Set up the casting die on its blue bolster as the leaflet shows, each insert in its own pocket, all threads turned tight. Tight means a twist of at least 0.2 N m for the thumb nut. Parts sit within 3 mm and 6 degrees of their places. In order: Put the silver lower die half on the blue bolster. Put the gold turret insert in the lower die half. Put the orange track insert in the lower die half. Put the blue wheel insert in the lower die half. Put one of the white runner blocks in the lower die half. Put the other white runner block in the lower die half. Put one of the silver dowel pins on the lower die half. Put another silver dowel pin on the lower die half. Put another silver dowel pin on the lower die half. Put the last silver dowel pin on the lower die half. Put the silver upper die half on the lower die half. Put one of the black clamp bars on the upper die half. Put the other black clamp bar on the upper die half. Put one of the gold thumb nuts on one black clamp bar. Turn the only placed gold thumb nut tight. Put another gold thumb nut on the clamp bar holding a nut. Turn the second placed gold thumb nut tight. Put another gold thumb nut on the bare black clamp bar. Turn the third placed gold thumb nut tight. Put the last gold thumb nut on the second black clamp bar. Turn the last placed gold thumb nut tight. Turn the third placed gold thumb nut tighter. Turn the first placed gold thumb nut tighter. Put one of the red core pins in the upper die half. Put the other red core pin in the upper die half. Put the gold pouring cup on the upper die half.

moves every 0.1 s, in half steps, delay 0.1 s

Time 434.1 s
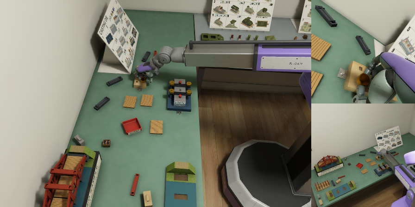C549 R487733501500600501407500537010t518527604i518567605m506536587r491531578l482532570e538677487

Rt500503498i501497498m500498496r500499496l501499496
Rt500503499l502499496
R502494499t501504499i501495498m500498496r500499496l502499496
R502488499i500495499m501498496r500499496l501500496
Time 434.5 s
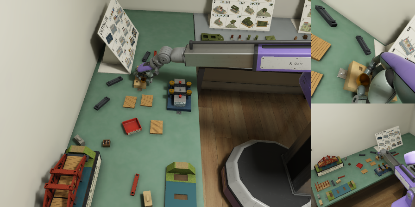C549 R487733501500600501407500537008t517527604i518566604m506534583r491531575l483531566e538677487

R503480500t500503499m501498496r500499496l501499496
R503476500m500499496r500499496l501499496
R504466499500498500500m500499496r500499496l501500497
R508454497
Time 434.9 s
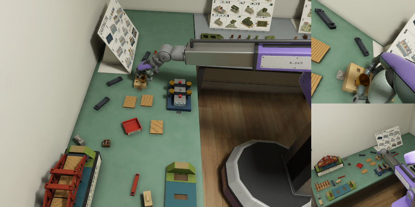C549 R487729501500600501407500537006t518528604i518566605m507533578r492529571l483530561e538674487

R526444491497496500500m500500497r500499496l500501499
R546440481497492500500
R573446471497488500500
R595456460499486498500m500500497r500500497
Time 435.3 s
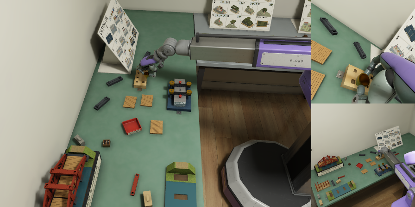C549 R491720499500600500406500534006t518528604i518566605m507532575r492528568l483531559e543666486

R612474452498484497500
R619488449496482498500
R620496451496480498500
R614502453496482498500
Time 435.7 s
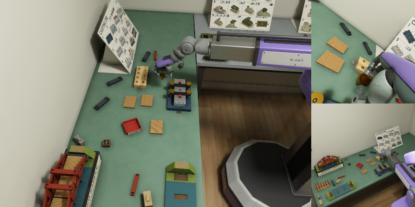C549 R514714489501600498402501522006t518528604i518566605m507532572r492528567l483531559e563660480

R601510458496484495500
R585520464496486495500
R559530476498490497500
R532538489
